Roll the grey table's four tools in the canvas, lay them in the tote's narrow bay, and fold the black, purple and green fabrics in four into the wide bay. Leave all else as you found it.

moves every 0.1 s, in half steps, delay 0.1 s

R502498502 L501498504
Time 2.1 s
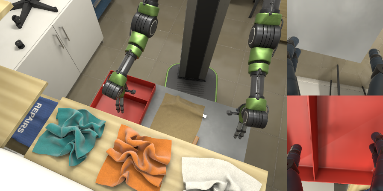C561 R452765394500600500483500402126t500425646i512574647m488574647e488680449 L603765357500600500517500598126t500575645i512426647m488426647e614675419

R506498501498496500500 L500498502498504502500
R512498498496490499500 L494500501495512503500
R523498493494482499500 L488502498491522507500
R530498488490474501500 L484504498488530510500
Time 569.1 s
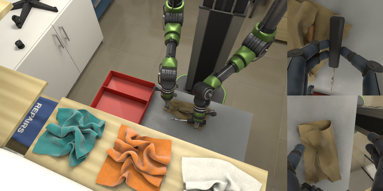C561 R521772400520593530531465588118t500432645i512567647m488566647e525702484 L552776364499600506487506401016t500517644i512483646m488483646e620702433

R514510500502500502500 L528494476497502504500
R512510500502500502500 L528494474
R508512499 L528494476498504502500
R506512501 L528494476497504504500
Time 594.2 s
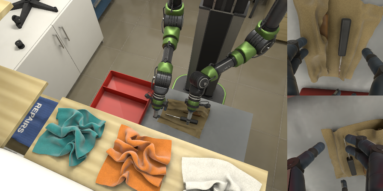C561 R505774378510599496548499587038t500472646i512527647m488527647e524703479 L546775377500600499469499405108t500564646i512439647m488438647e624702437

L503498507i500497500
L503498507m500499500
L503498507
L503498507
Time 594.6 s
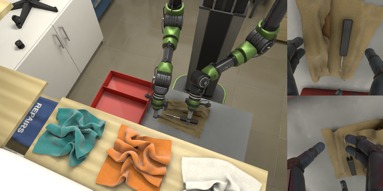C561 R505774378510599496548499587038t500472646i512527647m488527647e524703479 L546775378500600499469499405116t500567646i512434647m488434646e625702438

hold
L503498505
L503498507
L503498507
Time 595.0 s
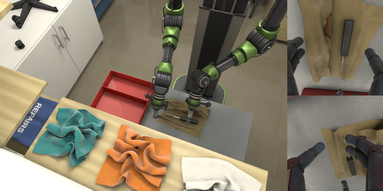C561 R505774378510599496548499587038t500472646i512527647m488527647e524703479 L546774378500600500469499405116t500567646i512434647m488434647e625702438

L503498507
L503498507
L503498507
L503498507
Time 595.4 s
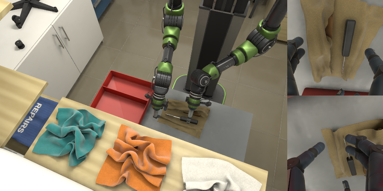C561 R505774378510599496548499587038t500472646i512527647m488527647e524703479 L547774379500600500469499405116t500567646i512434647m488434647e626703439

L505498505
L505498507
hold
L503498507
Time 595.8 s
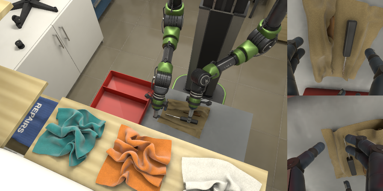C561 R505774378510599496548499587038t500472646i512527647m488527647e524703479 L547774380500600500469499405116t500567646i512434647m488434647e627703439

L503498507
hold
L503498507
hold
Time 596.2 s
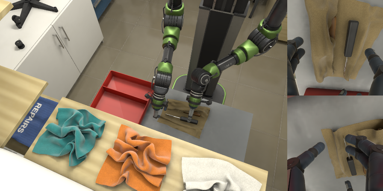C561 R505774378510599496548499587038t500472646i512527647m488527647e524703479 L548774381500600499469499405116t500567646i512434647m488434647e627703439

L503498505
L503500505
L501504504
L502510502
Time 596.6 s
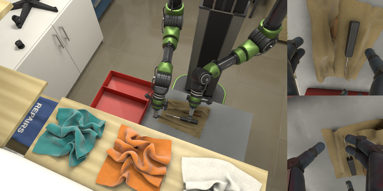C561 R505774378510599496548499587038t500472646i512527647m488527647e524703479 L548774382500600500469499405116t500567646i512434647m488434647e628703440

L500518502
L502524500
L502528502
L502528502
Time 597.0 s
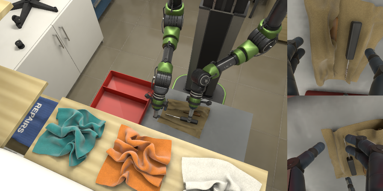C561 R505774378510599496548499587038t500472646i512527647m488527647e524703479 L548777382500600500469500405116t500567646i512434647m488434647e627703439

L500528502
L500528502
L502528500
L502528502
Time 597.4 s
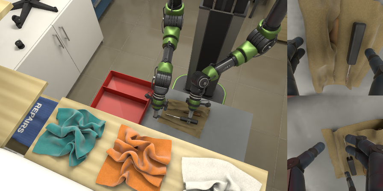C561 R505774378510599496548499587038t500472646i512527647m488527647e524703479 L548783382500600500469500405116t500567646i512434647m488434647e626703439

L502522502
L502516502
hold
hold
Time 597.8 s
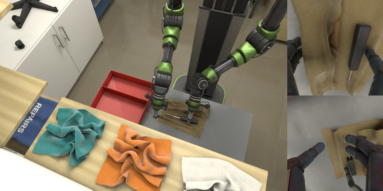C561 R505774378510599496548499587038t500472646i512527647m488527647e524703479 L548787382500600500469500405116t500567646i512434647m488434647e625702438

L500500500
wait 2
L502498502t500497500i500502500m500502500
L501498504t500498501m500503501
L503498507t500498500i500503500m500503500
Lt500497499i500504500m500505500
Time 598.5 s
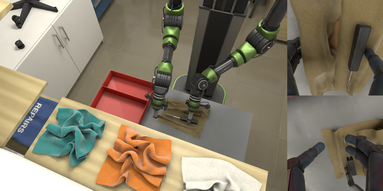C561 R505774378510599496548499587038t500472646i512527647m488527647e524703479 L548787382500600500469500405113t500565646i512436647m488435647e625702438

L503500507i500504500
L503500507t500497500i500504500m500504500
L503500507t500495500i500504500m500504500
L503498507t500495500i500504500m500505500
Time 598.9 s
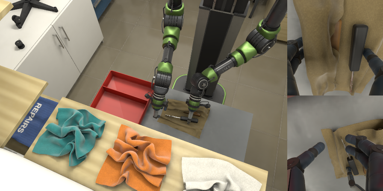C561 R505774378510599496548499587038t500472646i512527647m488527647e524703479 L548787383500600499469499405105t500563645i512440647m488440647e626703438

L503498507t500495500i500504500m500505500
L503498507t500495500i500505500m500505500
L503500507t500495500i500505500m500505500
L503500507t500495500i500505500m500505500
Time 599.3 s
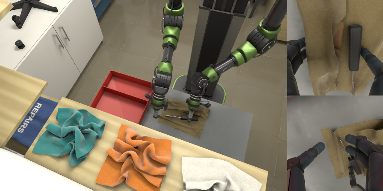C561 R505774378510599496548499587038t500472646i512527647m488527647e524703479 L549787383500600499469499405095t500557646i512444647m488446647e626703439

L503500507t500495500i500505500m500504500
Lt500495500i500505500m500505500
L503498507t500495500i500505500m500504500
L503498507t500498500i500501500m500502500
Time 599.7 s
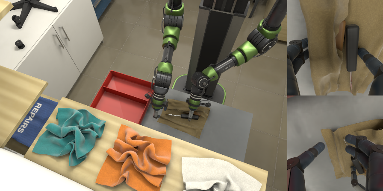C561 R505774378510599496548499587038t500472646i512527647m488527647e524703479 L549787384500600499469499405084t500552645i512450647m488451647e627703439

Lt500493500i500505500m500505500
L501500506t500490500i500507500m500508500
L501500506t500486500i500511500m500511500
Lt500486498i500512499m500512499
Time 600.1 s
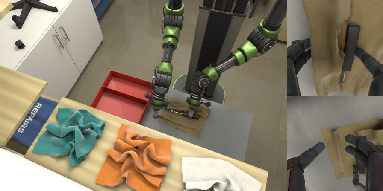C561 R505774378510599496548499587038t500472646i512527647m488527647e524703479 L549787385500600499469499405073t500545645i512455647m488456647e627703439

L501498504t500501500i500501500m500501500
L502498502
Lt500503500m500499500
hold
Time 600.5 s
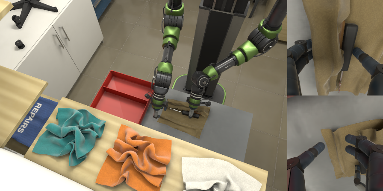C561 R505774378510599496548499587038t500472646i512527647m488527647e524703479 L550787386500600500469500405066t500542645i512459647m488459647e628703440

hold
Lt500499500
hold
Lt500500501i500499500m500499500
L502500502t500501500
L501500504
L503500507
L505498509
L504498511t500499500
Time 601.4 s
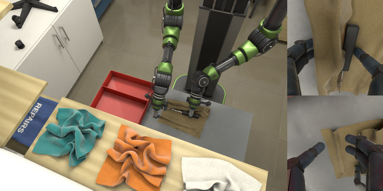C561 R505774378510599496548499587038t500472646i512527647m488527647e524703479 L550787386500600499469499405068t500544645i512459647m488458647e628703440

L504500511
L504500511
L505500509
L505500509t500498500
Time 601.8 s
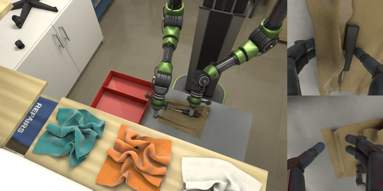C561 R505774378510599496548499587038t500472646i512527647m488527647e524703479 L550787387500600499469499405069t500544645i512458647m488458647e629702440

L505500509
L504500511
hold
L503498508
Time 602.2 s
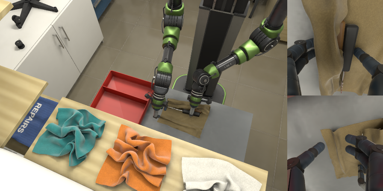C561 R505774378510599496548499587038t500472646i512527647m488527647e524703479 L551787389500600499469499405068t500543645i512458647m488458647e630702441

L503498508
L503500508
L503500507
hold
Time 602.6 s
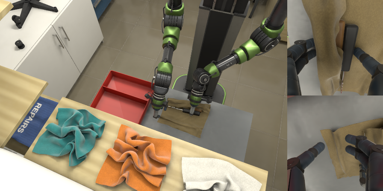C561 R505774378510599496548499587038t500472646i512527647m488527647e524703479 L551787390500600499469499405068t500543645i512458647m488458647e631702441

hold
Lt500498500
hold
hold
hold
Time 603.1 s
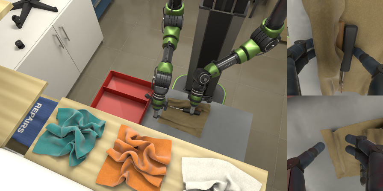C561 R505774378510599496548499587038t500472646i512527647m488527647e524703479 L551787390500600499469499405067t500543645i512458647m488458647e631702441

hold
L502500502
hold
Lt500499501
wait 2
L502496500t500507500i500494500m500494500
L502494500t500508500
L502488500t500507499
L500482500t500503499
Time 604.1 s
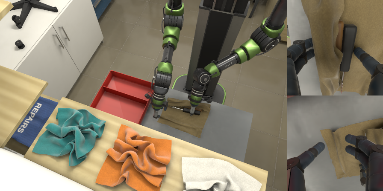C561 R505774378510599496548499587038t500472646i512527647m488527647e524703479 L552787390500600500469499405075t500547646i512455647m488455647e631702441

L500474502t500500499
L500470502i500499500
L502466502
L502464502
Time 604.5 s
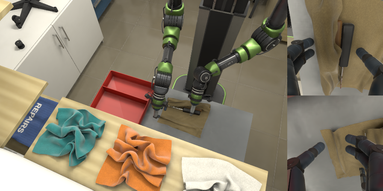C561 R505774378510599496548499587038t500472646i512527647m488527647e524703479 L552783390500600499469499405079t500549645i512453647m488453647e632702442

L502464500
L500466502
L500470502
Ri500499500 L500478500t500495500i500504500m500504500
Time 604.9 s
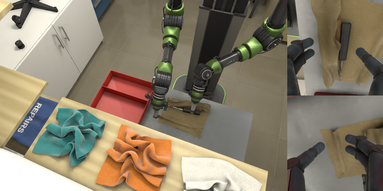C561 R505774378510599496548499587038t500472646i512527647m488527647e524703479 L552777390500600499469499405079t500549645i512452647m488453647e634702442

R504500501500498500500t500504499i500497499m500497499 L501486492t500487500i500512500m500512500
R508502499502496502500t500502500i500498500m500498500 L501492480m500512500
R513502496501494504500t500505499i500496499m500496499 L501494468500502502500t500488500i500512500m500512500
R515504494501494504500t500499500i500501500m500501500 L502494460t500488500i500512500m500512500
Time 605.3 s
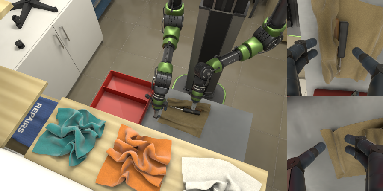C561 R505774378510599496548498588034t500474645i512525646m488525646e524703479 L552774389500600500469500405061t500539645i512461647m488461647e634702442

R515504494499494504500t500499500i500501500m500500501 L501492456500504502500t500493500i500508500m500507500
R517504494499494504500m500501501 L501492454t500495499i500504499
R517504494499494504500 L501494452500504502500t500498500i500503500m500503500
R517506494501494504500 L501496452t500497499i500503499m500503499
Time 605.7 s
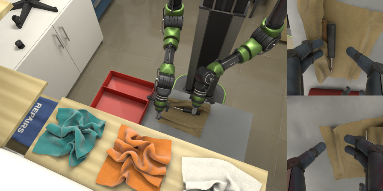C561 R508775377507600497544499590034t500474645i512525646m488525647e524703478 L551773381499600500467499406042t500529645i512471647m488471647e631702441

R515508494501494504500 L499496451500502502500t500491498i500507499m500507498
R515508494 L499498451t500499500i500501500m500501500
R515508494502496502500 L501502454500502500500t500494499i500505499m500505499
R515510496502496502500 L499504453t500503502i500500501m500500501
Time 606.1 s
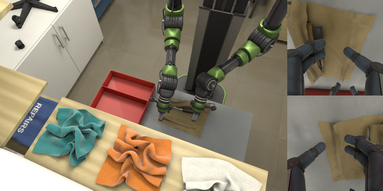C561 R510777375505600498541500591034t500474645i512525646m488525647e524702476 L551772372498600500466500406031t500524644i512475646m488475645e627703439

R513512496501494504500 L499506453500502500500t500497500i500503500m500502500
R511512496 L499508453t500503501i500499501m500499501
R508514497500496502500 L500516458
R508514497 L499522464498502500500
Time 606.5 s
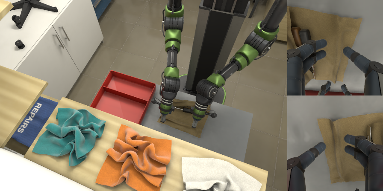C561 R513779374503600499538499592034t500474645i512525646m488525647e524702474 L551774363498600501465500406030t500524645i512477646m488476646e622702435

R508516499500498502500 L500532474i500499500
R508514499500498502500 L500538484
R506512499 L501536492
R506508499500498500500 L501528496
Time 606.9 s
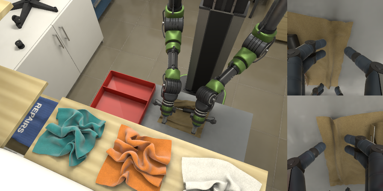C561 R514782373502600500537500593034t500474645i512525646m488525647e524702473 L550779358498600500464500407033t500526645i512475647m488475647e619702432

R504506501500498500500
R502502502
hold
hold
